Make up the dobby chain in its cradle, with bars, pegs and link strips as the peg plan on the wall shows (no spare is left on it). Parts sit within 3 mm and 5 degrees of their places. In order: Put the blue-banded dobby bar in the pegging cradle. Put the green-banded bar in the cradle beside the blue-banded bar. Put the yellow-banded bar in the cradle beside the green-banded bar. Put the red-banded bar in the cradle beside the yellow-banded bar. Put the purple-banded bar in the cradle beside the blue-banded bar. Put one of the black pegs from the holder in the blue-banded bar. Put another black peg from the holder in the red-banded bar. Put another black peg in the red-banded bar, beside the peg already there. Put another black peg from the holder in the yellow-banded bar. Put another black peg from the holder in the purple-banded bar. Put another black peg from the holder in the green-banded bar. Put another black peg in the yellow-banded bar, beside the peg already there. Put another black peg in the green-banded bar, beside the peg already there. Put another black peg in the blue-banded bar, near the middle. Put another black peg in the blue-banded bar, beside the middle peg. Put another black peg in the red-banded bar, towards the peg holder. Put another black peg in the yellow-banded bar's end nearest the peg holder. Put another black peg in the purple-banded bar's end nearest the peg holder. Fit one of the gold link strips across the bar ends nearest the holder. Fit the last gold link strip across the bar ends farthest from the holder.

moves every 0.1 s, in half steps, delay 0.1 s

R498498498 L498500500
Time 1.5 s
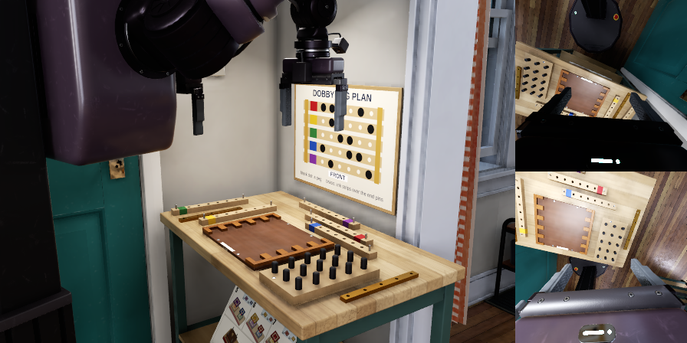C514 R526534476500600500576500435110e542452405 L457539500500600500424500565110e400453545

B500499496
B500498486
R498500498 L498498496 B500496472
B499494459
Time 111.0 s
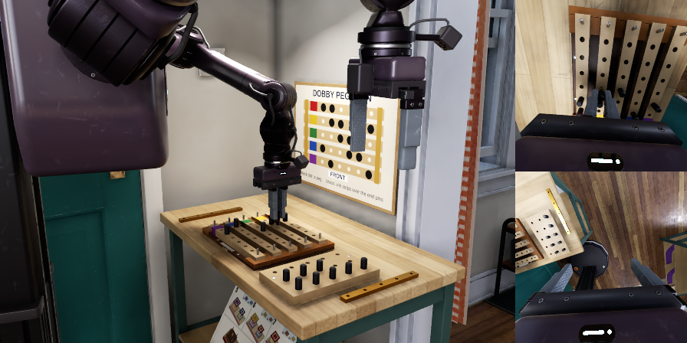C514 R540534403500600500529500404110e516452334 L511597524500600500415500448012e451493551

hold
L500498496
hold
hold
hold
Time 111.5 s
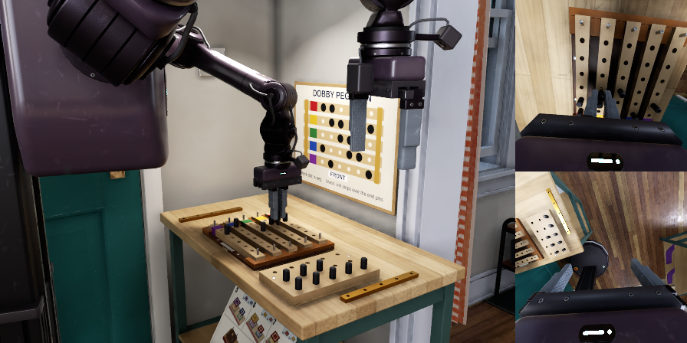C514 R540534403500600500529500404110e516452334 L511597523500600500415500448012e451493551

L498502498496500498500
L498508500494500495500
L498512500
L498514498498500498500
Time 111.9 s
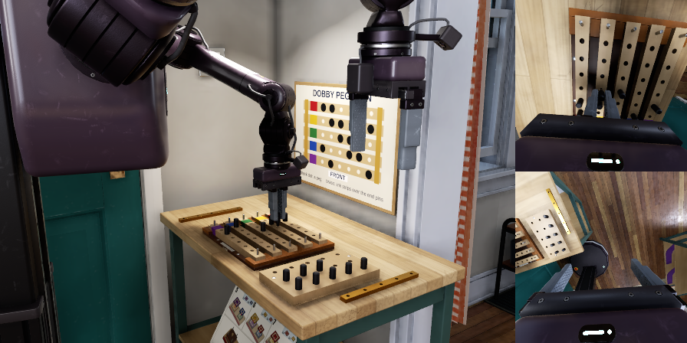C514 R540534403500600500529500404110e516452334 L511598523502600497415500447012e450494551

L498516498
L498516498e516498496
L498510498e514500495
hold
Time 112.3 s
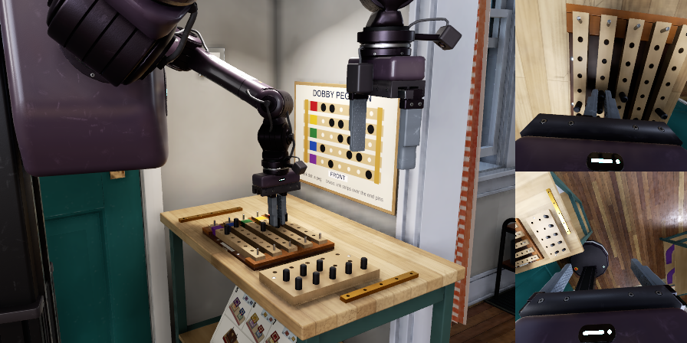C514 R540534403500600500529500404110e516451334 L511601523502600496415500448012e451494551

hold
hold
L498502498500500500511
hold
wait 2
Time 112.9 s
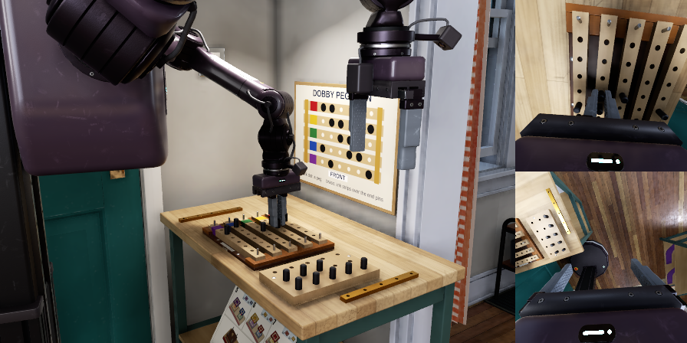C514 R540534403500600500529500404110e516451334 L511601523502600497415500447012e451494551

hold
L498498500
L498486500
L498464498
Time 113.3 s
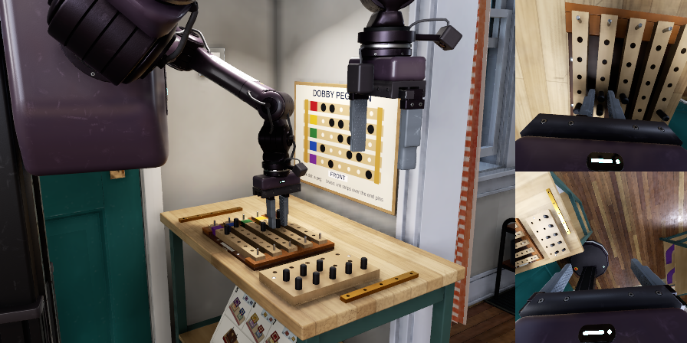C514 R540534403500600500529500404110e516451334 L511602523502600497415500448023e451494551

L501456488
L505466472
L513480451
L521490430502500502500
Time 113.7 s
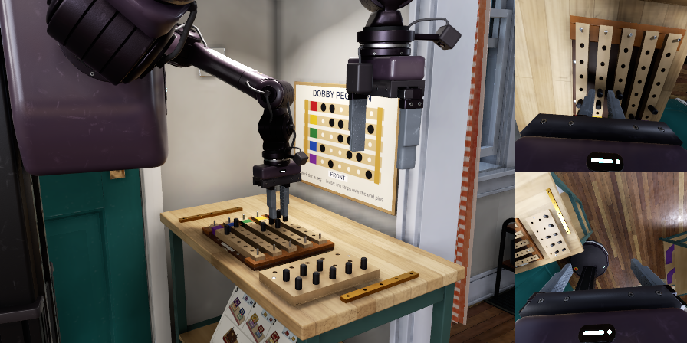C514 R540534403500600500529500404110e516451334 L512594519503600497415500447023e452492551

L526498414
L529498402e582504463
L530498398502500500500e587504454
L530498396e587504446
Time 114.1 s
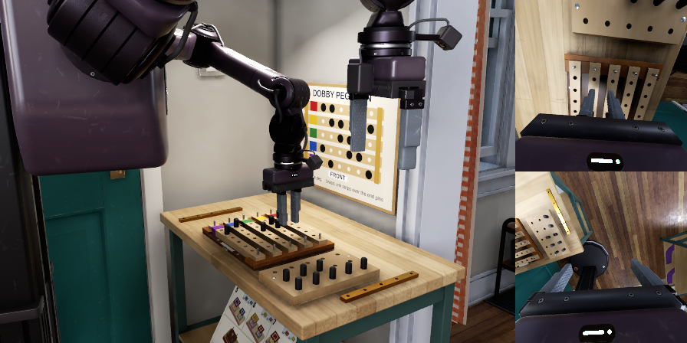C514 R540534403500600500529500404110e516452334 L519593500501600498415500447023e469493543

L528498398502500500500e582510439
L527498400e574512437
L527504406
L524514420500502500500
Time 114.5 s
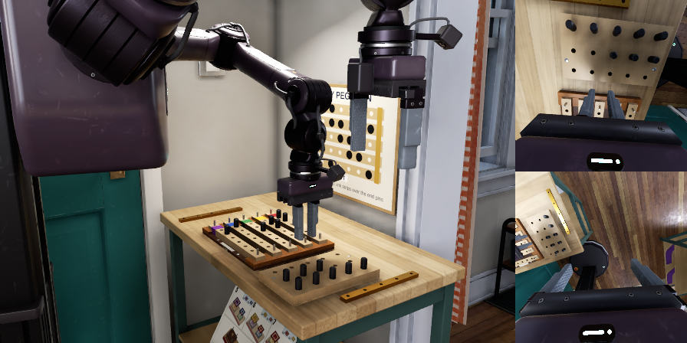C514 R540534403500600500529500404110e516452334 L526594477501600499415500447023e486495530

L516514439
L510506461500500500500
L504500480
L499500494500500500500
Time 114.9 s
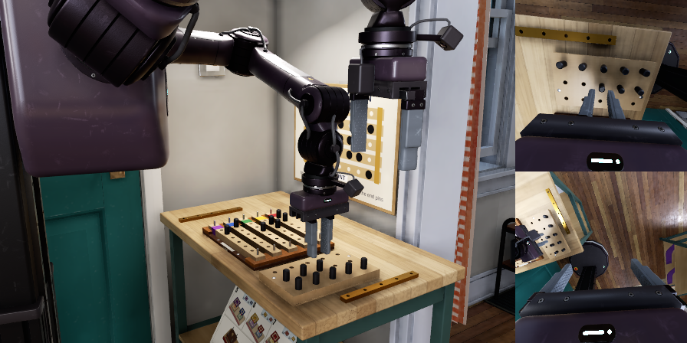C514 R541534403500600500529500404110e516452334 L530596465500600500415500448023e492497522

hold
hold
hold
hold
hold
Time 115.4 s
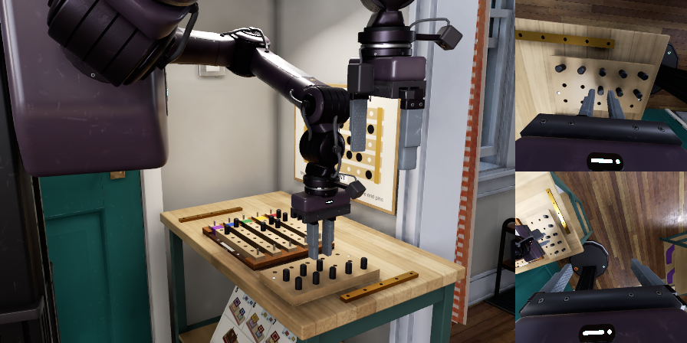C514 R540534403500600500529500404110e516452334 L530596465500600500415500448023e493497521

L498498504
hold
L498500502
hold
hold
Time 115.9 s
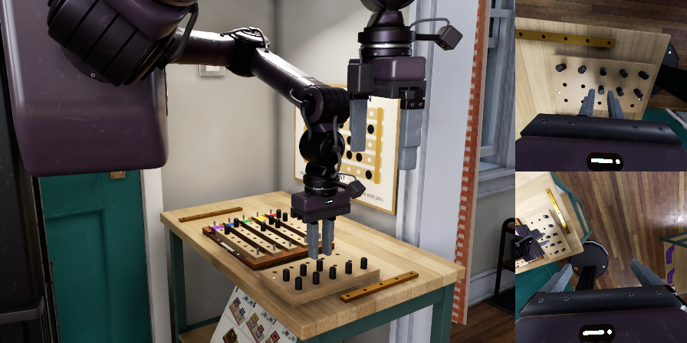C514 R540534403500600500529500404110e516452334 L530596465500600500415500448023e492497522

L498514502
L498528502
L498528502
L498520500
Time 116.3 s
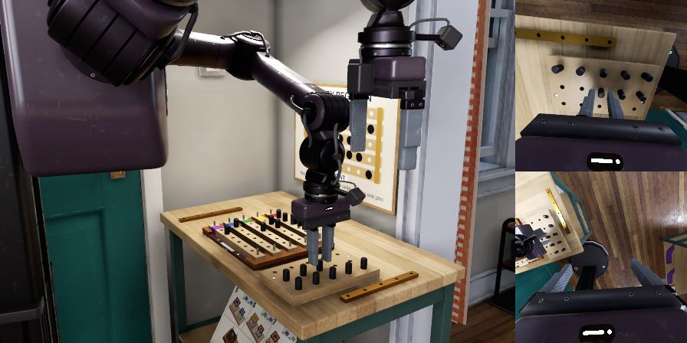C514 R540534403500600500529500404110e516452334 L530601465500600500415500448023e493500521

L496510500
hold
hold
L498498502500500500483
hold
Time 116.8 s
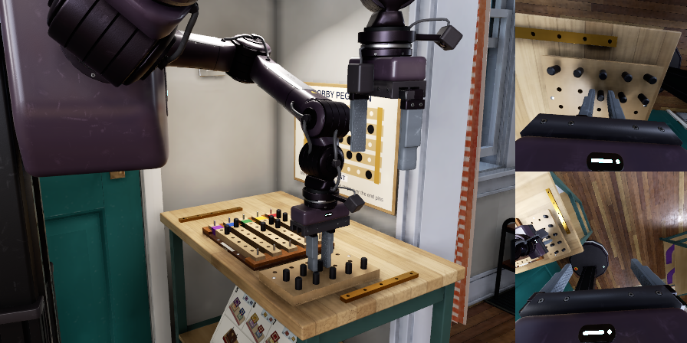C514 R540534403500600500529500404110e516452334 L529602465500600500415500448023e493501521

hold
hold
hold
hold
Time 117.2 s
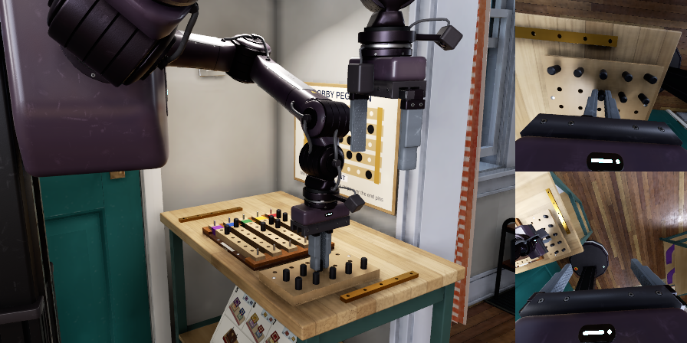C514 R540534403500600500529500404110e516452334 L529602465500600500415500448012e493501521

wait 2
L498478500
L498456502
L493446511
L483448527
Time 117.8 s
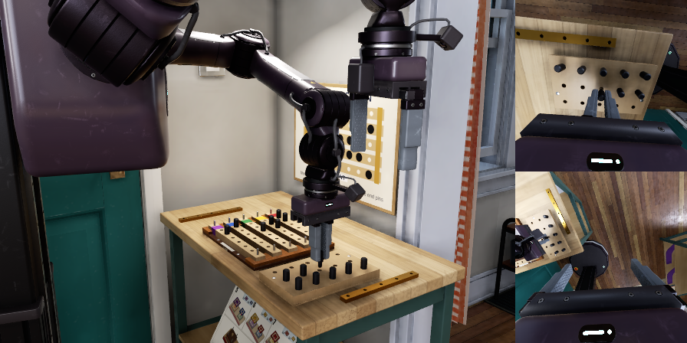C514 R540534403500600500529500404110e516452334 L529595466500600500415500448012e491497523

L474468546
L466490565
L458500582
L453500592
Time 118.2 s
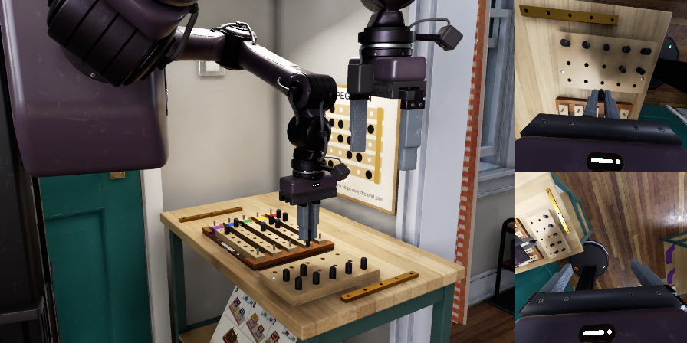C514 R540534403500600500529500404110e516452334 L522591480500600500415500448012e481494534

L449498594e426484559
L449498594e421486553
L454498588
L456502582
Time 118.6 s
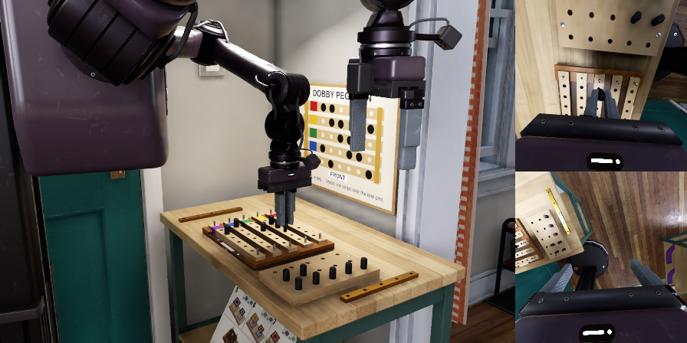C514 R540534403500600500529500404110e516452334 L511590500500600499415500448012e462491547

L466506565
L476514546
L486524525
L493530511
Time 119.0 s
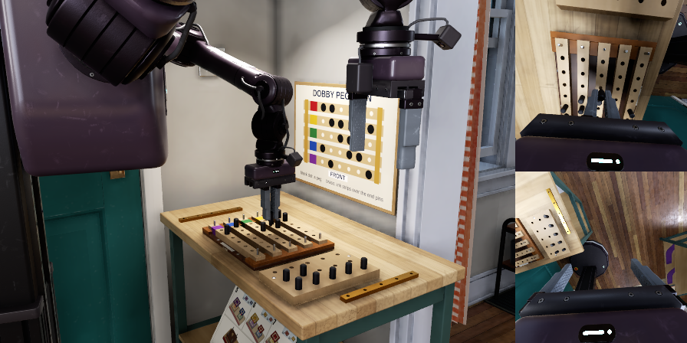C514 R540534403500600500529500404110e516452334 L506594511500600499415500448012e452492551

L498518502
L500504498
hold
hold
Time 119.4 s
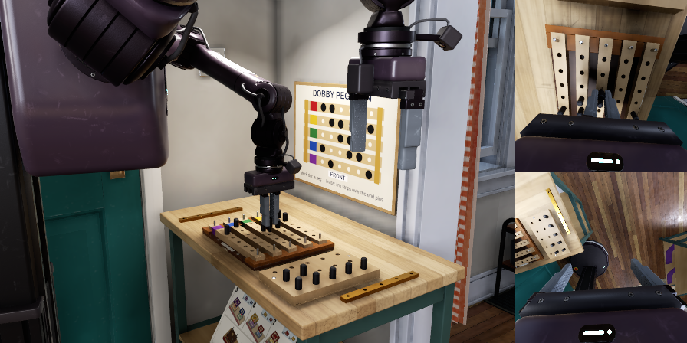C514 R540534403500600500529500404110e516452334 L506597512500600500415500448012e453493551

hold
hold
L498498496
hold
hold
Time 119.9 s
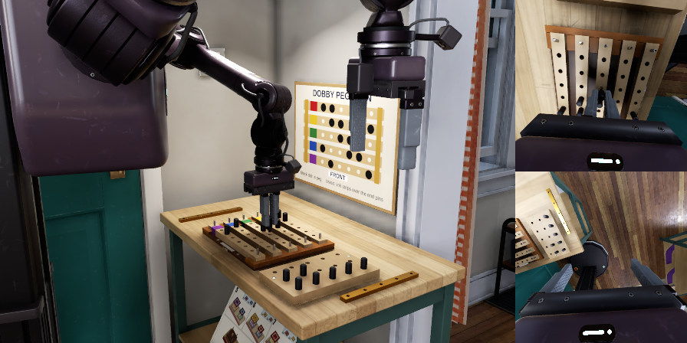C514 R540534403500600500529500404110e516452334 L506597511500600500415500448012e453493551

hold
L498504500
L498510500
L498512500
L498512498
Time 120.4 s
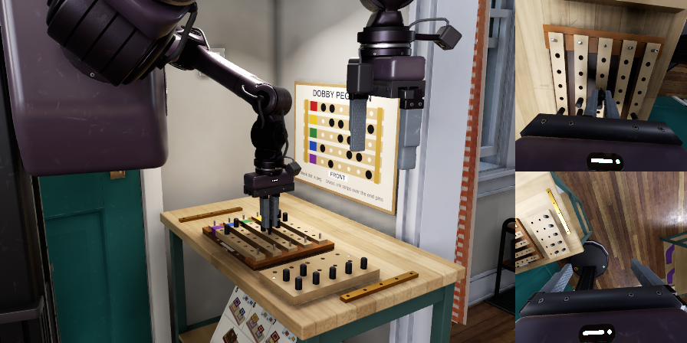C514 R540534403500600500529500404110e516452334 L506599512500600500415500448012e453494550

L498514498
L498516498
L498510500
hold
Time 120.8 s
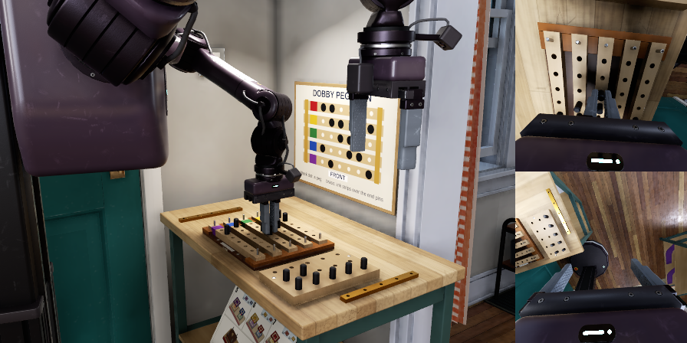C514 R540534403500600500529500404110e516452334 L506601511500600500415500448012e454495550

hold
L498500500500500500511
hold
hold
hold
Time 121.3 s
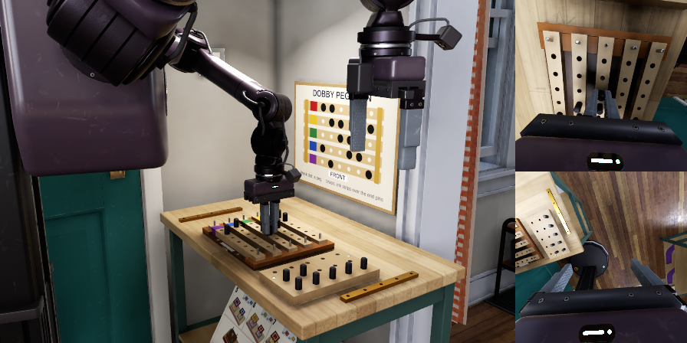C514 R540534403500600500529500404110e516452334 L506602512500600500415500448020e454495550

L498500498
hold
L498488498
L498470498
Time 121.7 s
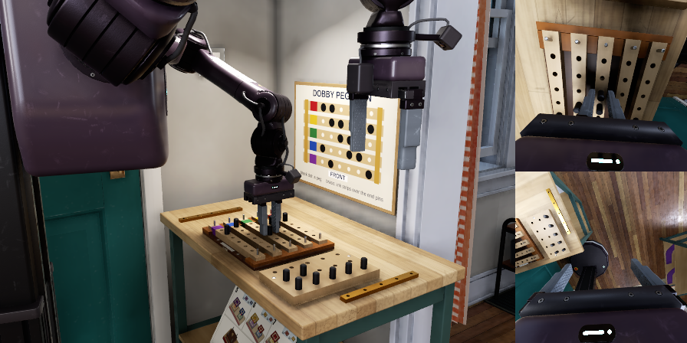C514 R540534403500600500529500404110e516452334 L506601511500600500415500448023e454495550

L501460492
L504464478
L510476461e535490487
L516490441e554492481
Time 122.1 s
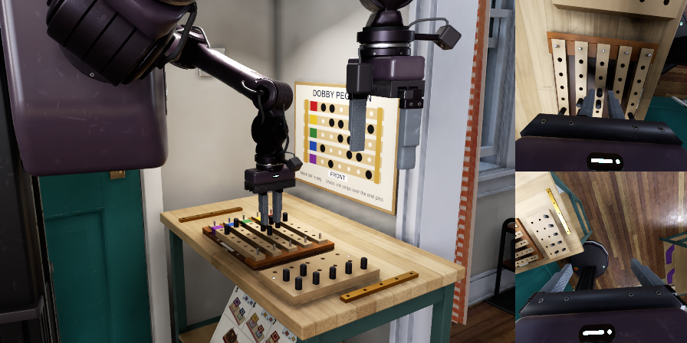C514 R540534403500600500529500404110e516452334 L507594507500600500415500448023e456492550

L521496426
L522498414
L525498406
L525500404
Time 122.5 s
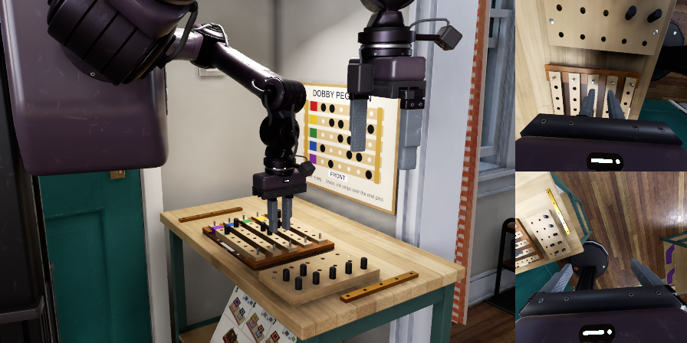C514 R540534403500600500529500404110e516451334 L513594489500600500415500448023e472494542

L525500404
L525498406
L522502416
L517514429
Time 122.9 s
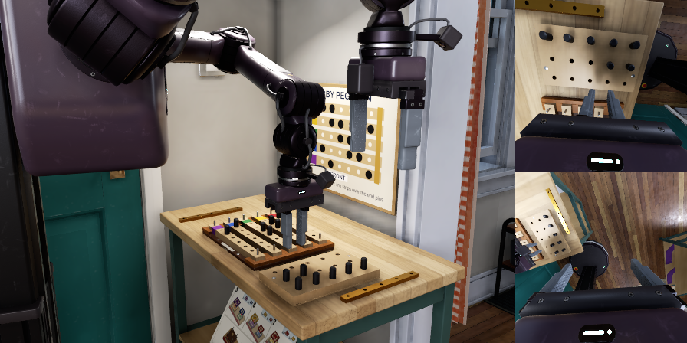C514 R540534403500600500529500404110e516451334 L519594468500600500415500448023e487497528

L511516447
L507506467
L503500484
hold
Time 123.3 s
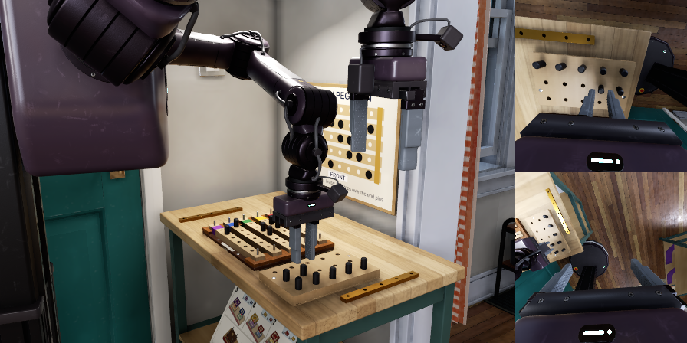C514 R540534403500600500529500404110e516451334 L521596459500600500415500448023e492499521

hold
hold
hold
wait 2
L498498504
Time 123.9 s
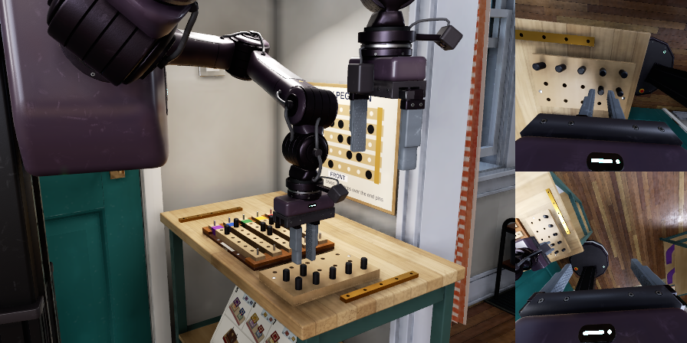C514 R540534403500600500529500404110e516451334 L521596460500600500415500448023e492499521

hold
hold
L496500500
L496502500
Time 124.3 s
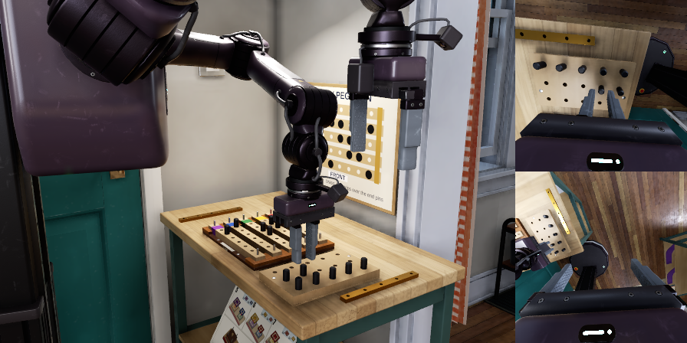C514 R540534403500600500529500404110e516451334 L521596460500600500415500448023e492499522

L498514500
L498528500
L498528502e505508490
L498520502e502504496
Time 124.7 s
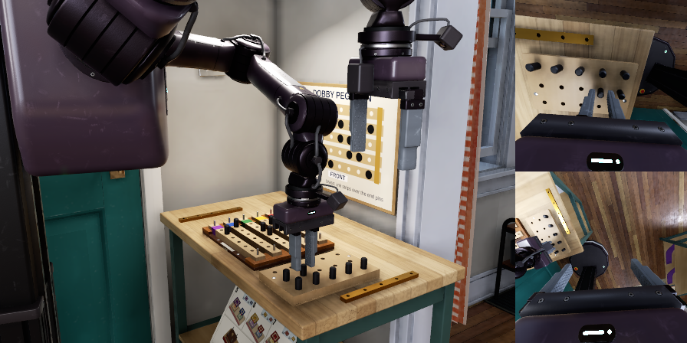C514 R540534403500600500529500404110e516451334 L521601460500600500415500448023e493501521

L498510502
hold
hold
L498498500500500500484
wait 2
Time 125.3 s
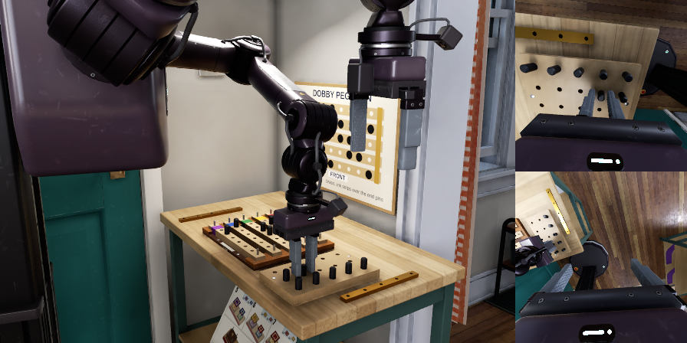C514 R540534403500600500529500404110e516452334 L521603460500600500415500448023e493502520

hold
hold
hold
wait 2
L496476500
